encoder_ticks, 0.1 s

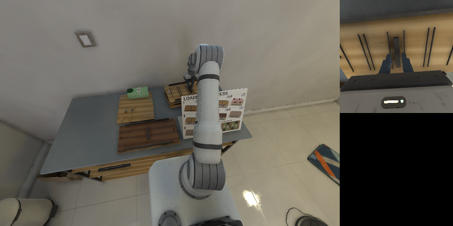R joints 14 52 72 0 56 -19, 708 -158 116, 0 0 -100, 10 -100 0, 25. Torso joints 482. Base. Head -10 53. Camera -4 137 755, 59 -11 -80, -18 -98 0
2204,2643,2866,2048,2681,1828,25,482,0,0,2048,1932,2653

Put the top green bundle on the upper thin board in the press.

2163,2620,2862,2048,2709,1900,65,482,0,0,2048,1932,2653
